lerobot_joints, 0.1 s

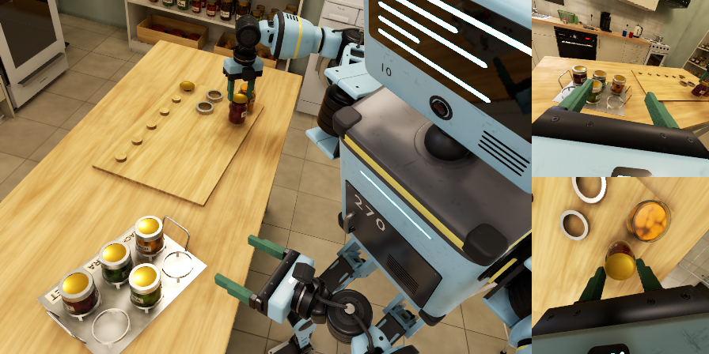R joints 114 142 -90 114 90 -91 -113, 65 -648 111, 0 1 -100, -100 10 0, 54. L joints 96 33 -91 132 2 -35 73, 406 -83 200, 42 -89 -17, -91 -42 0, 92. Torso joints 437. Base. Camera 648 208 786, -48 -53 -70, -83 54 16
{"right_j1.pos": 114.0, "right_j2.pos": 142.5, "right_j3.pos": -90.4, "right_j4.pos": 114.1, "right_j5.pos": 90.1, "right_j6.pos": -90.6, "right_j7.pos": -112.7, "right_grip.pos": 49, "left_j1.pos": 96.4, "left_j2.pos": 33.5, "left_j3.pos": -91.1, "left_j4.pos": 132.1, "left_j5.pos": 2.4, "left_j6.pos": -35.5, "left_j7.pos": 72.6, "left_grip.pos": 83, "t1.pos": 436.8, "forward.pos": 0.0, "left.pos": 0.0, "turn_left.pos": 0.0}

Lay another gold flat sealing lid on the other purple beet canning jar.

{"right_j1.pos": 114.1, "right_j2.pos": 142.5, "right_j3.pos": -90.6, "right_j4.pos": 114.1, "right_j5.pos": 90.1, "right_j6.pos": -90.6, "right_j7.pos": -112.7, "right_grip.pos": 61, "left_j1.pos": 96.3, "left_j2.pos": 33.5, "left_j3.pos": -91.1, "left_j4.pos": 132.1, "left_j5.pos": 2.4, "left_j6.pos": -35.4, "left_j7.pos": 72.6, "left_grip.pos": 83, "t1.pos": 436.9, "forward.pos": 0.0, "left.pos": -0.1, "turn_left.pos": 0.0}
